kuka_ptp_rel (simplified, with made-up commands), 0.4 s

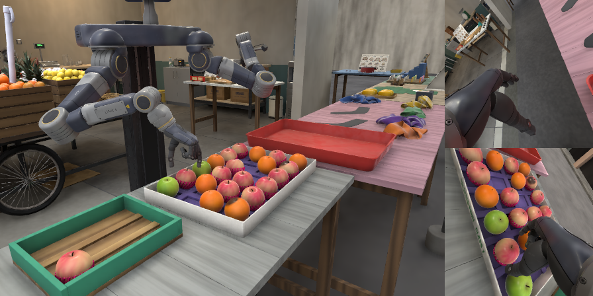R joints 61 55 -84 107 64 -71 -15, 446 -147 891, -1 -6 -100, 59 81 -5, 49, tips 15 3 125, 15 91 126, 6 44 74, -10 40 65, -21 39 59. L joints 42 71 55 118 -69 -97 -25, 43 577 1069, 0 0 -100, 50 -87 1, 96, tips 15 12 123, 21 -106 124, 4 -106 125, -13 -107 122, -28 -104 102. Torso joints 573. Base. Camera 1243 -681 1257, -72 62 -31, 66 75 -1

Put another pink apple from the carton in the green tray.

R: PTP_REL {A1 -1.96, A2 -1.58, A3 -4.03, A4 -2.34, A5 -6.12, A6 0.69, A7 1.25}
R: GRIP(50.5)
R: SET_thumb({thumb_x 0.1, thumb_y -7.4, thumb_z -1.4})
R: SET_index({index_x -0.5, index_y 7.2, index_z -1.4})
R: SET_middle({middle_x 0.0, middle_y -0.2, middle_z 2.0})
R: SET_ring({ring_x 0.2, ring_y 0.0, ring_z 1.9})
R: SET_little({little_x 0.0, little_y 0.0, little_z 1.0})
L: PTP_REL {A1 0.08, A2 0.04, A3 0.02, A4 0.03, A5 0.03, A6 -0.02, A7 -0.10}
